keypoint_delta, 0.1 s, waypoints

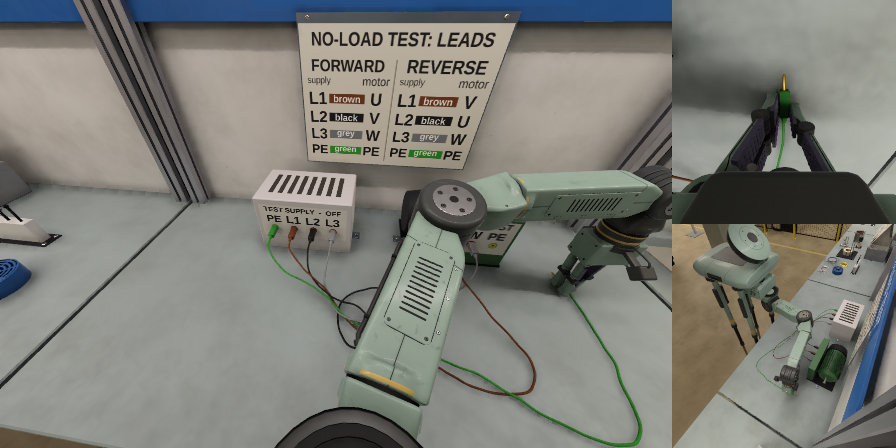R 530 457 335, 1 100 0, 100 -1 -3, 13. Base. Head 7 40. Camera 476, 0 64 77, 100 0 0

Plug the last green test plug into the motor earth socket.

R501497501511500498485500498 B500499500
